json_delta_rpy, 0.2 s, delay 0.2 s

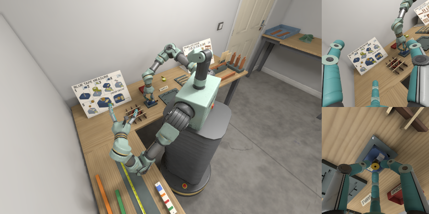R 478 -120 67, 0 0 -100, 94 -34 0, 27, tips 0 -21 147, 19 11 146, -19 11 147. L 340 321 372, 66 -75 -7, -75 -66 3, 142, tips 0 82 147, 71 -41 147, -71 -41 147. Base. Camera -136 648 979, 37 -58 -73, -86 -52 -3

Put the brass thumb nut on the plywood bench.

{"right": {"position": {"x": 0.1, "y": 0.1, "z": -4.9}, "rotation": {"roll": -0.3, "pitch": -0.3, "yaw": -5.8}}}
